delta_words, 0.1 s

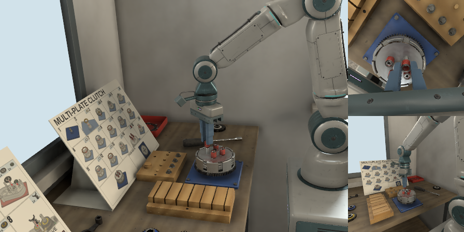R 78 462 1005, 0 100 0, -50 0 86, 16. Base. Camera 1402, -2 35 94, 100 6 0

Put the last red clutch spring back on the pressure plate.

R left 1 down 1 tipaway 0 close 6 B500500500
